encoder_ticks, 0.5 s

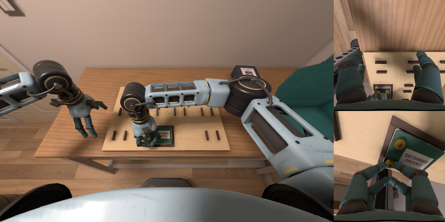R joints 80 1 -92 95 -87 94 -17, 296 72 64, -23 -10 -97, 38 -93 0, 12, tips 19 -13 130, 19 15 130, -19 5 127, -19 -6 128. L joints 91 80 -92 129 -91 89 48, 368 293 110, 0 0 -100, 100 -1 0, 112, tips 19 65 131, 19 -65 131, -19 -66 131, -19 65 131. Torso joints 691. Base. Head 0 56. Camera 125 2 539, 56 0 -83, 0 -100 0
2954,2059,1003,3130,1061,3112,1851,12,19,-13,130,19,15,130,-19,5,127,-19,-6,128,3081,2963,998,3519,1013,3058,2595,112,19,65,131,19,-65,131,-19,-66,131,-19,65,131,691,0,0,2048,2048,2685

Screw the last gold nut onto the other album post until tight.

2918,2167,1026,3259,955,2946,2717,0,19,-1,125,19,-6,121,-19,-6,121,-19,5,122,3080,2964,997,3518,1012,3057,2594,112,19,65,131,19,-65,131,-19,-66,131,-19,66,131,692,0,0,2048,2048,2685
